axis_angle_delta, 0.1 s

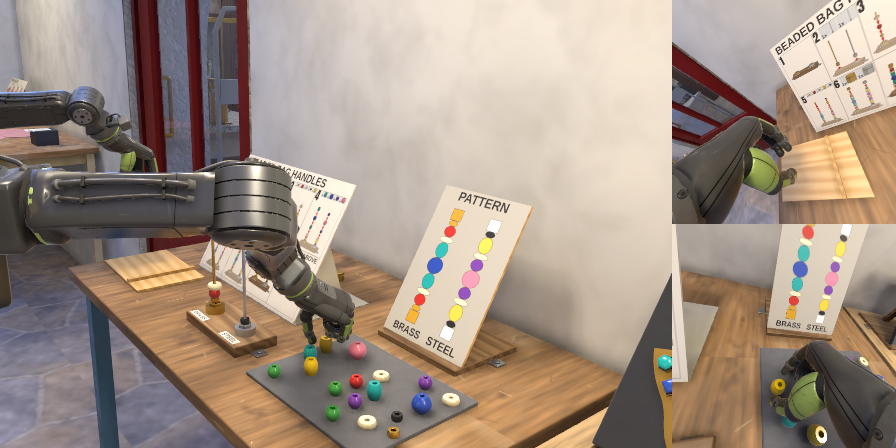R 571 -244 38, 15 26 -95, 84 -54 -1, 21, tips 15 22 124, 15 72 125, 6 44 74, -10 40 66, -21 40 59. L 522 331 207, 1 0 -100, -99 -17 -1, 25, tips 15 -27 125, 23 -67 125, 6 -66 126, -10 -40 66, -21 -39 60. Base. Camera -145 -1018 547, 66 70 -27, 73 -69 2

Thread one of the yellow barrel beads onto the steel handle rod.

right position: 0.0 0.1 -0.8; rotation: 0.67 -0.73 0.13 0.1; gripper: 2.0; thumb: 0.0 0.0 0.0; index: 0.0 0.0 0.0; middle: 0.0 0.0 0.0; ring: 0.0 0.0 0.0; little: 0.0 0.0 0.0
left position: 0.0 0.0 0.0; gripper: 2.5; thumb: 0.0 0.0 0.0; index: 0.0 0.0 0.0; middle: 0.0 -0.1 -0.1; ring: 0.0 0.0 0.0; little: 0.1 0.0 -0.1
base: 0.0 0.0 0.0
